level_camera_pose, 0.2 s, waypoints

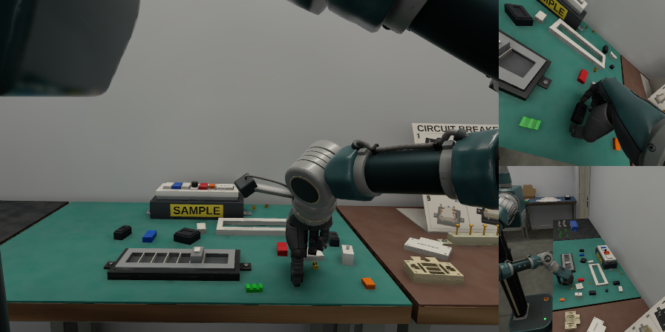R 88 294 564, -1 100 0, 9 0 100, 32, tips 15 14 124, 15 80 125, 6 43 74, -10 40 66, -22 39 59. Base. Camera 309, 0 19 98, 100 -2 0
R522574391499600500509500600032t500500500i500500500m500500500r500500500l500500500 B500500500

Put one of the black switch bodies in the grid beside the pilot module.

R522572391499600500509500600032m500500499
